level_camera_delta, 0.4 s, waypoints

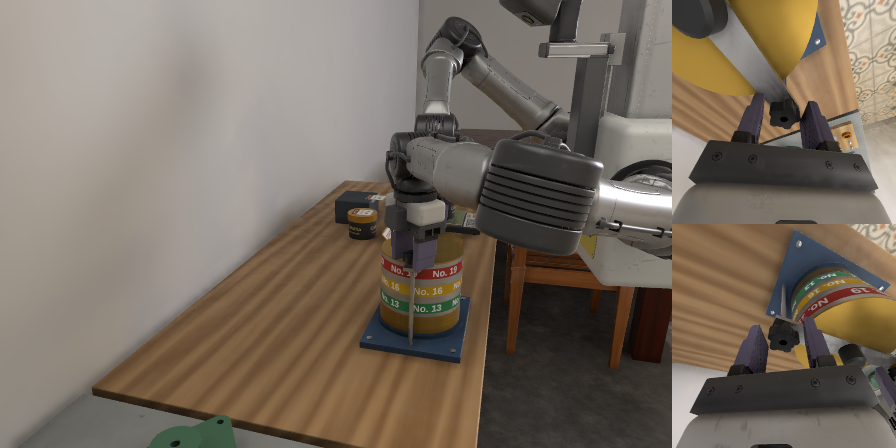R 187 338 1006, 0 100 0, 25 0 -97, 46. L 124 339 814, 0 100 0, 51 0 -86, 46. Base. Camera 524, -1 33 95, 100 2 0

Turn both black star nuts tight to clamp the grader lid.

R500500500499385499500 L501500500500384500499 B500500500
